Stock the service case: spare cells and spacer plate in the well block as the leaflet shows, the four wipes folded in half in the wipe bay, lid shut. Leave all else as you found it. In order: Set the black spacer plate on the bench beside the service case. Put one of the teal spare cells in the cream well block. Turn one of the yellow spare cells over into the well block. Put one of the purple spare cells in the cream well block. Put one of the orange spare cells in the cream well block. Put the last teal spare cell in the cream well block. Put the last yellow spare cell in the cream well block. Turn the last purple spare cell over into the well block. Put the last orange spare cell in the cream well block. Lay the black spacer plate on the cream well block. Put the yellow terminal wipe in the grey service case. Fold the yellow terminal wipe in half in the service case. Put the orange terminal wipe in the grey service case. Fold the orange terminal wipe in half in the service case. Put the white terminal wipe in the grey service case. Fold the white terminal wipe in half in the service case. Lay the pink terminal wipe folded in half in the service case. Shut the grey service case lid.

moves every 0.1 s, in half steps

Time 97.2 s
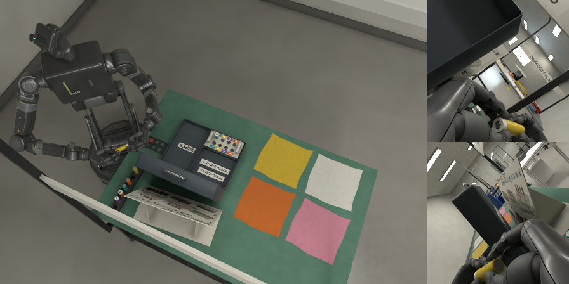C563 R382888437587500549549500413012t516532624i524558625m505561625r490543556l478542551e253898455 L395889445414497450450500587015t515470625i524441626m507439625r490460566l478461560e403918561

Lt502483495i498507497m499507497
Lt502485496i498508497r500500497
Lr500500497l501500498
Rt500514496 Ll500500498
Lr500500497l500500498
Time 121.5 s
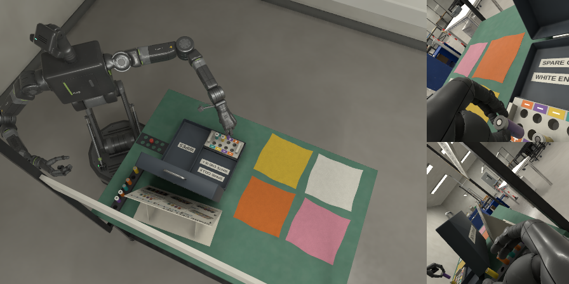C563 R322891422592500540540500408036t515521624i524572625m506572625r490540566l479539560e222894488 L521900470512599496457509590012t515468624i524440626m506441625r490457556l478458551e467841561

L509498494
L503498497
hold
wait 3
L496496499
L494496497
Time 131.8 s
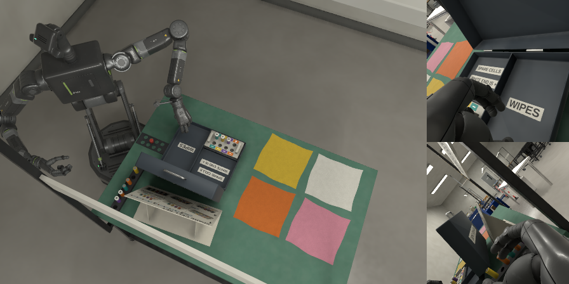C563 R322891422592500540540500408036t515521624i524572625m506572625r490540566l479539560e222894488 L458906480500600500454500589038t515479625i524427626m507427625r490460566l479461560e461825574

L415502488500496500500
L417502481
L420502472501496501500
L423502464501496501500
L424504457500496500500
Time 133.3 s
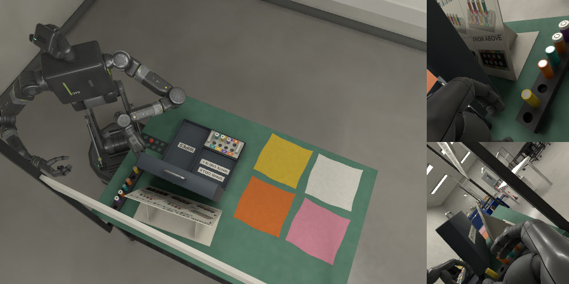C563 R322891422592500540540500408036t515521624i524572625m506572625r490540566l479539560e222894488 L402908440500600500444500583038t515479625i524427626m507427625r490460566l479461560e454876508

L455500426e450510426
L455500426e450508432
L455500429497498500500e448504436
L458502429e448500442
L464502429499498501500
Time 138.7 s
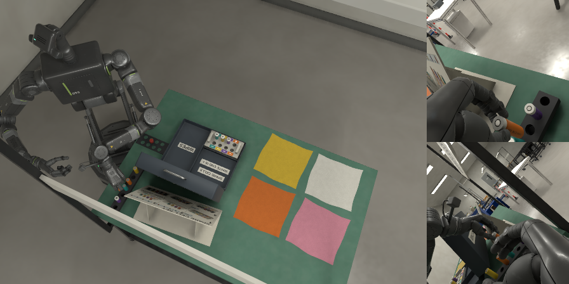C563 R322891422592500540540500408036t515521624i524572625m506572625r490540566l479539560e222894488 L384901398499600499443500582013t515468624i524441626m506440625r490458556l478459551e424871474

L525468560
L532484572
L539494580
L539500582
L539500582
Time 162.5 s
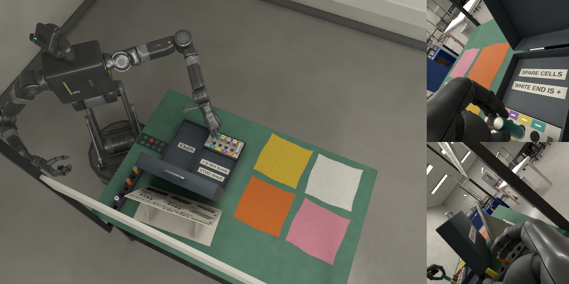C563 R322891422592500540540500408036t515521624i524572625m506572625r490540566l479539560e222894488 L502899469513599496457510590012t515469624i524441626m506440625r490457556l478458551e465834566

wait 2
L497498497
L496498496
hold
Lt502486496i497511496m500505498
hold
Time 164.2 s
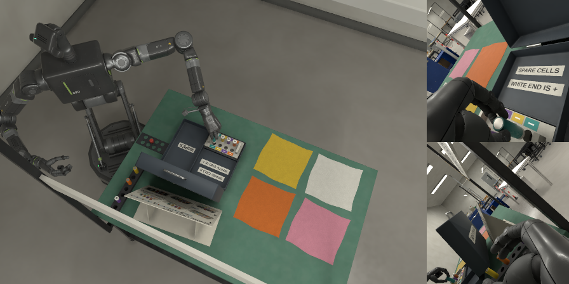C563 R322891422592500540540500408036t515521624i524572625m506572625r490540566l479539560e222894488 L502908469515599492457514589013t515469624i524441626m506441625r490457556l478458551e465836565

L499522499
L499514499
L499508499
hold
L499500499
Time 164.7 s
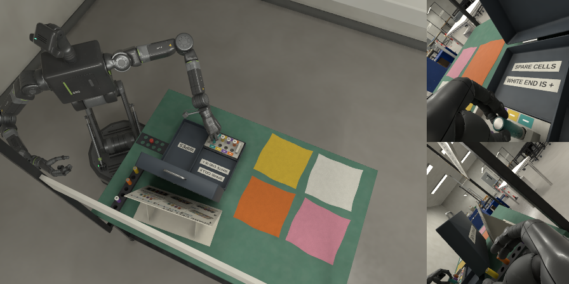C563 R322891422592500540540500408036t515521624i524572625m506572625r490540566l479539560e222894488 L502912469515599492457514589013t515469624i524441626m506441625r490457556l478458551e466837564

hold
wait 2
L497500497
L497502497
L499502499
L499502499
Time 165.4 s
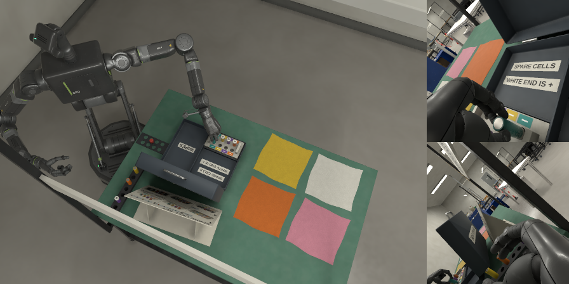C563 R322891422592500540540500408036t515521624i524572625m506572625r490540566l479539560e222894488 L502913469515599492457514589013t515469624i524441626m506441625r490457556l478458551e466838564

hold
L499498499500500503500
L500498497501500507500
L504498496503500509500
L507500496504500510500
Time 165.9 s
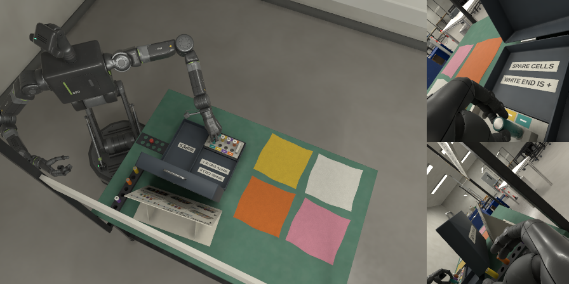C563 R322891422592500540540500408036t515521624i524572625m506572625r490540566l479539560e222894488 L502914469510599493457511589013t515469624i524441626m506441625r490457556l478458551e466839563

L509500497504500510500
L507500496503500511500
hold
L500498497501500501500
hold
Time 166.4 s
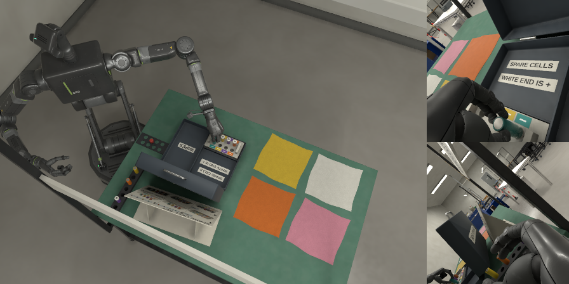C563 R322891422592500540540500408036t515521624i524572625m506572625r490540566l479539560e222894488 L503914468503600495456506590013t515469624i524441626m506441625r490457556l478458551e466841561

hold
L500498500t501486496
L500502500
L500506500501500501500
L499508499
L500510497
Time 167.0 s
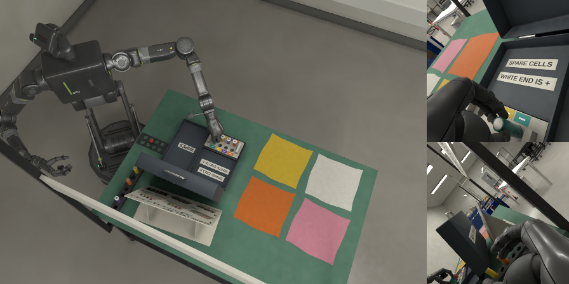C563 R322891422592500540540500408036t515521624i524572625m506572625r490540566l479539560e222894488 L503916468502600496456505590013t514469624i524442626m506441625r490457556l478458551e467841561

L500512497
L500510500501500501500
L500508500
L499506499
L499502499
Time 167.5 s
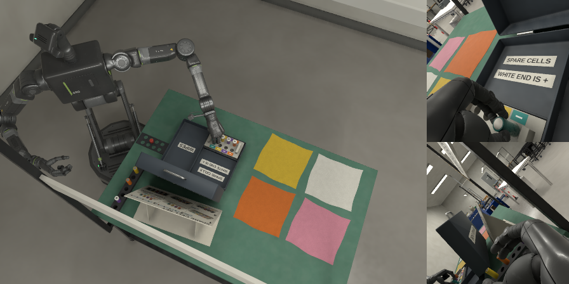C563 R322891422592500540540500408036t515521624i524572625m506572625r490540566l479539560e222894488 L503919468502600496456504590013t514469624i524442626m506441625r490457556l478458551e467843560

hold
hold
L499498499t501493498i499505498m500503499
Lt500499500i500501500m500501500
Lt500501500i500499500m500499500
Lt500501500i500498500m500498500
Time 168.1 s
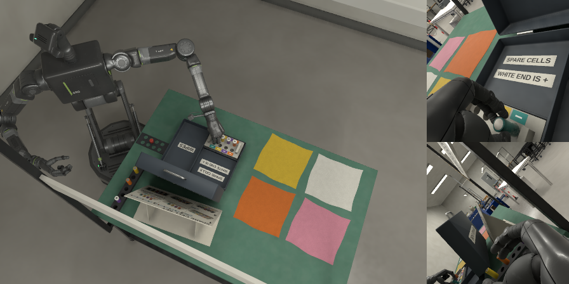C563 R322891422592500540540500408036t515521624i524572625m506572625r490540566l479539560e222894488 L503919468502600496456504590015t514471625i524441626m506440626r490457556l478458551e467843560

Lt500502500i500498500m500497500
Lt500502500i500497500m500497500
Lt501506500i500491500m500494500r500502504l500501503
Lt501504500i500493500r500501503
Lt501502500i500495499m500496500r500502507l501502506
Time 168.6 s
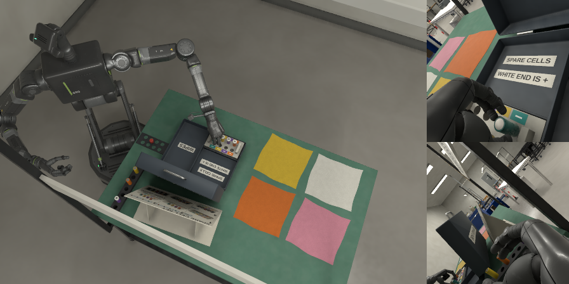C563 R322891422592500540540500408036t515521624i524572625m506572625r490540566l479539560e222894488 L503919468502600496456504590028t515476625i524432626m506433625r490458559l478459553e467843560

Lt500499500r500500504l500501504
Lt500499500r500500504l500500502
Lr500500502l500500502
Lr500500502
hold
Lr500500502l501500502
Lr500501501
Lr500501501
L500496500t500505500i500495500m500495500
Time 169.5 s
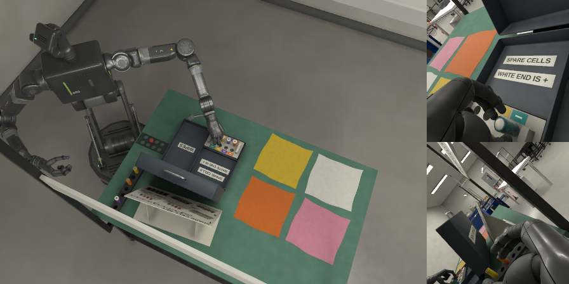C563 R322891422592500540540500408036t515521624i524572625m506572625r490540566l479539560e222894488 L503919468502600496456504590028t515475625i524432625m506432625r490459566l479461559e467843560

L500488500
L497478500
L491468503
L480462511501500501500
L467460521
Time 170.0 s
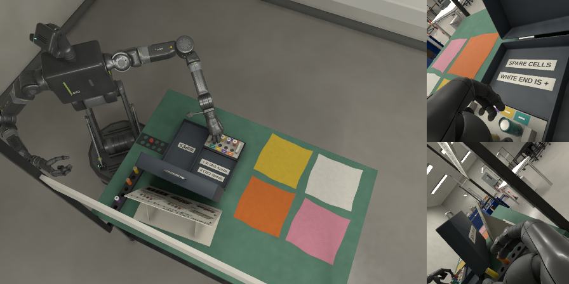C563 R322891422592500540540500408036t515521624i524572625m506572625r490540566l479539560e222894488 L502913470501600497456504590038t515480625i524427625m506427625r490460566l479461560e466839562

L454464531501500501500
L443472539504500501500
L433480540
L426486533503500503500
L423490522503500503500e484476524
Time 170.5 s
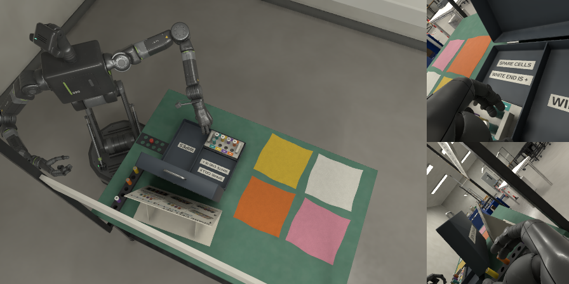C563 R322891422592500540540500408036t515521624i524572625m506572625r490540566l479539560e222894488 L488906479501600498456502590038t515480625i524427625m506427625r490460566l479461560e461825572

L419494509
L417498501501498501500
L414502495
L414502492501498501500
L411502492
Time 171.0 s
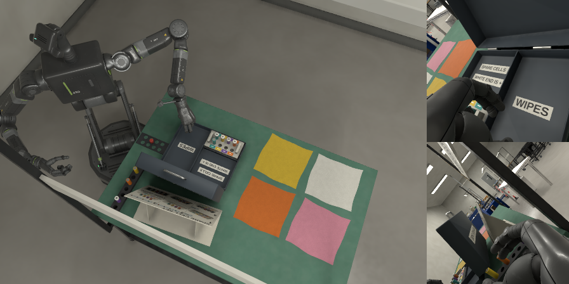C563 R322891422592500540540500408036t515521624i524572625m506572625r490540566l479539560e222894488 L463905481500600500454500589038t515480625i524427625m506427625r490460566l479461560e460825574

L414502489500498500500
L415504485500496500500
L418504477501494501500
L421502468501492501500
L425502461500490500500
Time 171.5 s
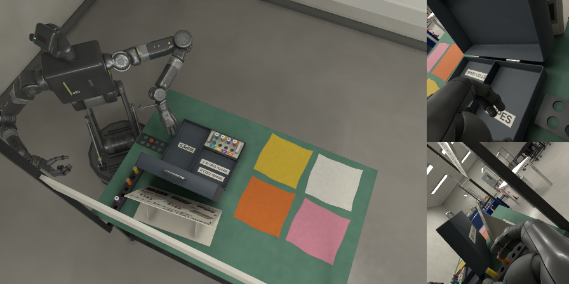C563 R322891422592500540540500408036t515521624i524572625m506572625r490540566l479539560e222894488 L440906476500600500450500587038t515480625i524427625m506427625r490460566l479461560e466837564

L427502454500488500500
L428502450501488501500
L430504451500488500500
L433504451501488499500e481582381
L438504448501490499500
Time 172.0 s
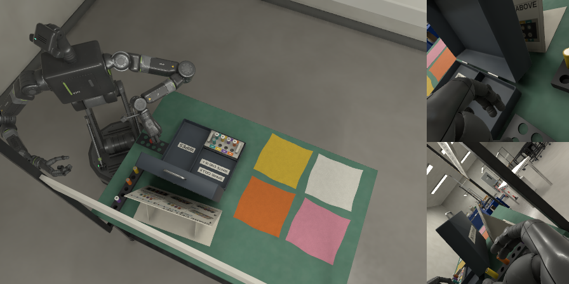C563 R322891422592500540540500408036t515521624i524572625m506572625r490540566l479539560e222894488 L420907463499600500440500580038t515480625i524427625m506427625r490460566l479461560e466863535

L450504446500492500500
L458506446500492500500
L467506443500494500500
L471508442500496500500
L474508442500496500500
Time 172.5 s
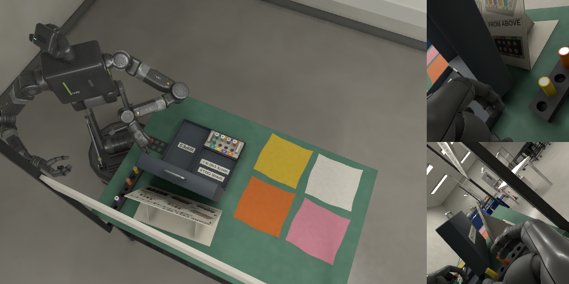C563 R322891422592500540540500408036t515521624i524572625m506572625r490540566l479539560e222894488 L409909448500600500435500576038t515480625i524427625m506427625r490460566l479461560e456875513

L475508440
L475506440500496500500
L475506443e468504447
L476508447500496500500
L481514455
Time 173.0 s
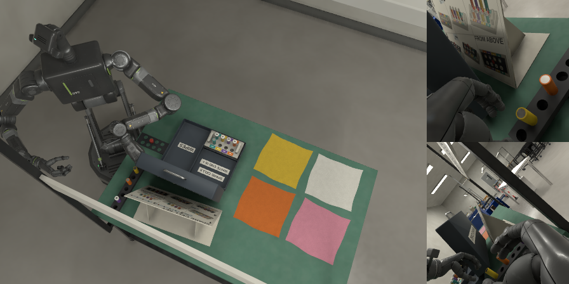C563 R322891422592500540540500408036t515521624i524572625m506572625r490540566l479539560e222894488 L402911432500600501433499574038t515480625i524427625m506427625r490460566l479461560e447878498

L485518464497498500500
L490524479
L496528490
L500528497
L501522501
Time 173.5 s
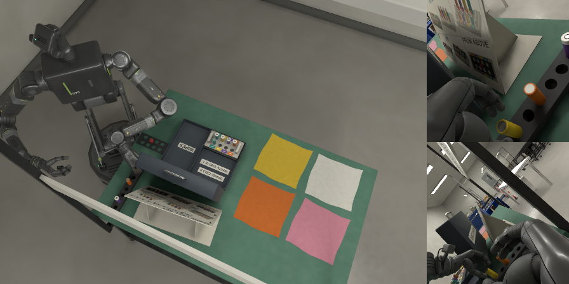C563 R322891422592500540540500408036t515521624i524572625m506572625r490540566l479539560e222894488 L399918426500600500432500573038t515480625i524427625m506427625r490460566l479461560e443881495

L501516501
hold
L501502501
hold
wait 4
L504498501
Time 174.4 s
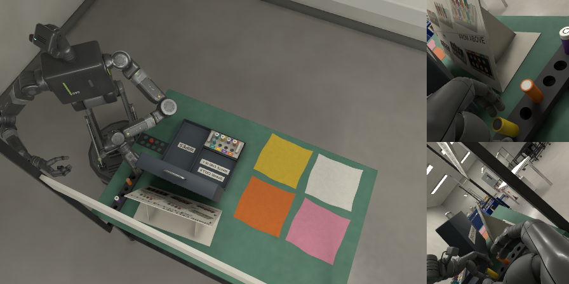C563 R322891422592500540540500408036t515521624i524572625m506572625r490540566l479539560e222894488 L399921426500600500432500573038t515480625i524427625m506427625r490460566l479461560e442882496

L506498503
hold
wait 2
Lt500493500i500504500m500505500
hold
Li500504500m500505500
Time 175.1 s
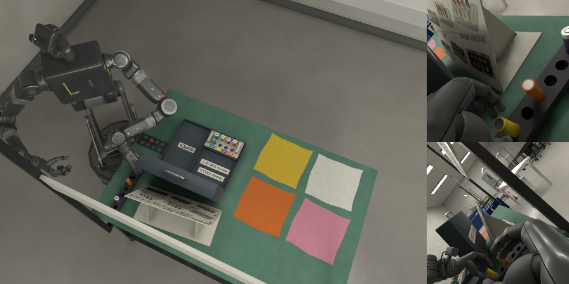C563 R322891422592500540540500408036t515521624i524572625m506572625r490540566l479539560e222894488 L400921426500600500432500573030t515475625i524429625m506431626r490460566l479461560e443882496

Lt500495500i500504500m500505500
Lt500495500i500504500m500505500
Li500504500m500505500
Lt500495500i500504500m500506500
Lt500495500i500504500m500505500
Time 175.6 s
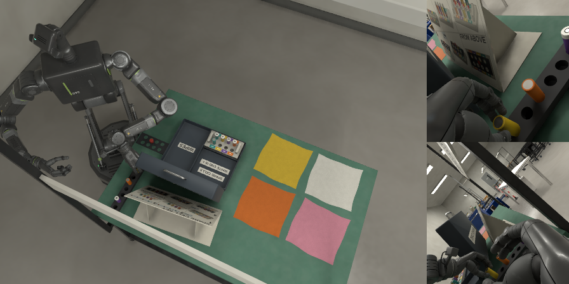C563 R322891422592500540540500408036t515521624i524572625m506572625r490540566l479539560e222894488 L400921426500600500432500573018t515469625i524435625m506438626r490460566l479461560e443882496

Lt500500499i500504500m500506500
Lt500501499i500505500m500500499
Lt500496499i499500500m500502499
Lt501489498i499501499m500503498r500500499l500500499
Lt501485497i499502499m500506498r500500497l500500497
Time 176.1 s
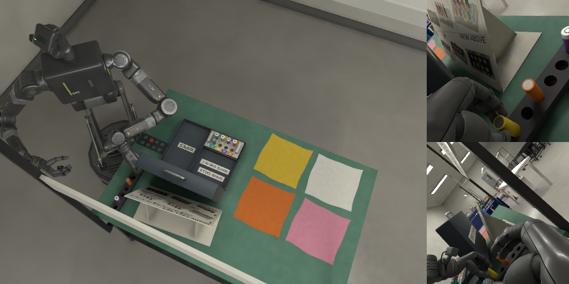C563 R322891422592500540540500408036t515521624i524572625m506572625r490540566l479539560e222894488 L400921426500600500432500573015t515468625i524437625m506440626r490460566l479461559e443882496

Li499504499
Lt501490497i499506498r500500497
Lm500507497r500500497l501499498
Ll501499498
Lr500500497l501499498
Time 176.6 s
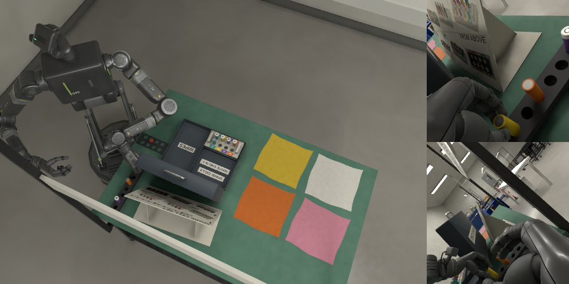C563 R322891422592500540540500408036t515521624i524572625m506572625r490540566l479539560e222894488 L400921426500600500432500573013t515467624i524438625m506441625r490460561l479460555e443882496

Lt501489497i499505499m500505498r500500497l500500498
Rt500499500i500501500m500501500 L500496500
L500492500r500499497l500500498
L501486499
L503476500
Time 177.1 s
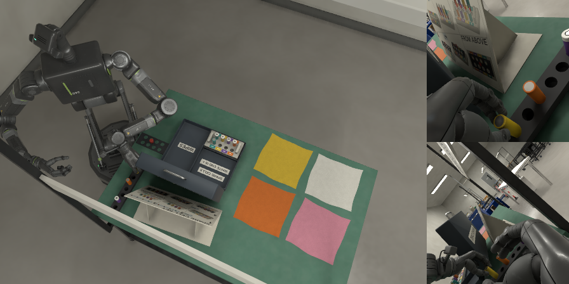C563 R322891422592500540540500408038t515520624i524573625m506573625r490540566l479539560e222894488 L399919426500600500432500573013t515467624i524437625m506441625r490459557l479459552e443881496

L500462500r499499499l500499499
L499448501e503476483
L497440506t501487496i499506498m500507497r499499499l500499499e506472483
L501436513t501486496i499507498r500499499
R503498500499500501500 L508440523500502500500t501485496m500508497
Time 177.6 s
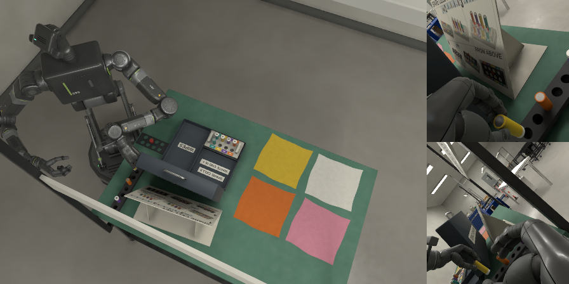C563 R322891422592500540540500408038t515520624i524573625m506573625r490540566l479539560e222894488 L399904428500600499432500573013t515467624i524437625m506441625r490458556l478458551e444876492

R507498499497500506500 L518452536500506500500e532464516
R513500496493498510500 L529468550501508501500r500499500e549458536
R520500495490496515500 L540484564501510501500m499508496e555472561
R526500492487496521500 L546496573500512500500e554484581
R528498489483494525500 L549498573500512500500e553482591
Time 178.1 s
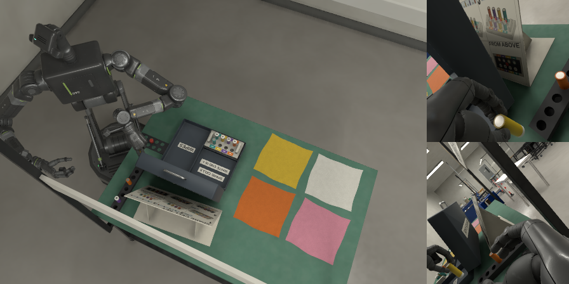C563 R326892420589516542543497410038t515520624i524573625m506573625r490540566l479539560e221890481 L409898444500600499439501579012t515466625i524437625m506441625r490457556l478458551e456868505

R530500488481494530500 L552498573500512500500e550474599
R530502488481496530500 L553500568503512500500e546466607
R530500488481496527500 L559498560501514501500
R531500489481494527500 L565500552500516500500
R531502489481494530500 L570498543500518500500
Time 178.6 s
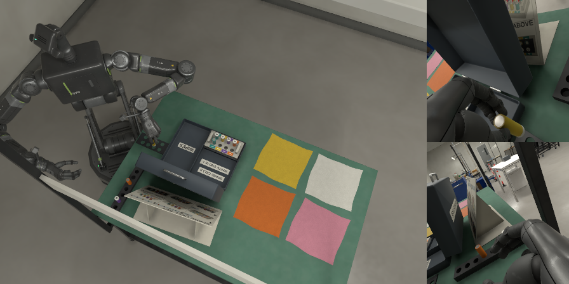C563 R334894417578546541549494413038t515520624i524573625m506573625r490540566l479539560e222880466 L425899460500600500451500587012t515466625i524437625m506441625r490457556l478458551e467857536

R530502488481494530500 L579498535500520500500
R531502486483494528500 L582498529500518500500
R531502486483494528500 L583498528500512500500
R530502488480496528500 L582496526500506500500
R531504489480496528500 L582498526
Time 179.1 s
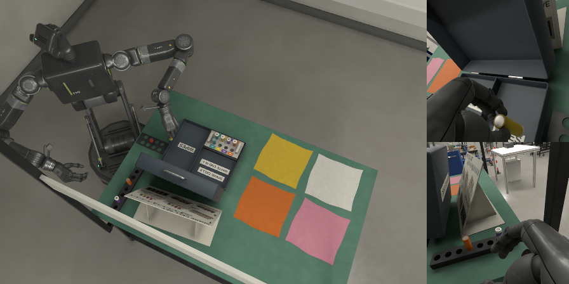C563 R342896413560572534555493417038t515520624i524573625m506573625r490540566l479539560e230878454 L447898468500600500461500592012t515466625i524437625m506441625r490457556l478458551e466839563

R533504488481494527500 L582498526
R534504486483494528500 L582498526500498500500
R536506482481494530500 L583498522499496499500t500486495i499508497m500507497
R541508476480494528500 L582498515
R547512471481494527500 L579498506499498496500
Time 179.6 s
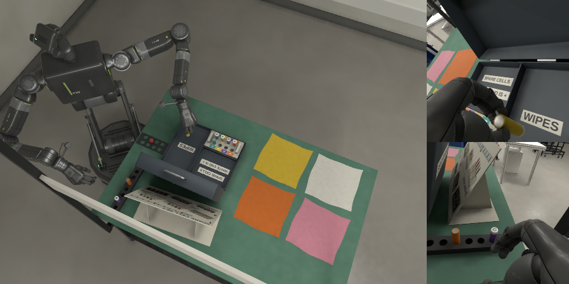C563 R351898408539589524561494421038t515520624i524573625m506573625r490540566l479539560e245877442 L468898474500600500460500592012t515466625i524437625m506441625r490457556l478458551e462829572

R553518462481494527500 L581500497499496493500
R557520455480496528500 L581500488497496491500
R560522452480496528500 L581498482496498490500
R560522452481494527500 L581498482496498490500
R557522455483494525500e588476475 L575498482497498489500
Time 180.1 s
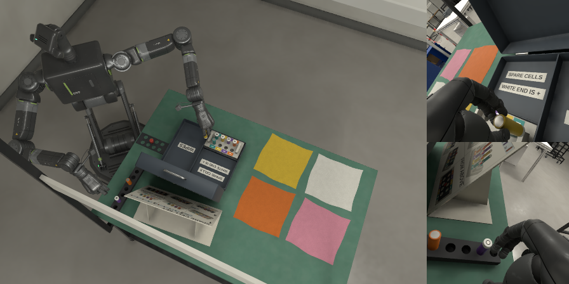C563 R368905395511599508567499426038t515520624i524573625m506573625r490540566l479539560e269874432 L494899470508600497458506590012t515466624i524438625m506441625r490457556l478458551e464832569

R553522459486496522500e584476482 L571498484499498490500
R547520465489498514500 L562498484499498493500
R540518472491498508500 L550498485497498494500
R530516479 L537500489
R520510486 L524498493
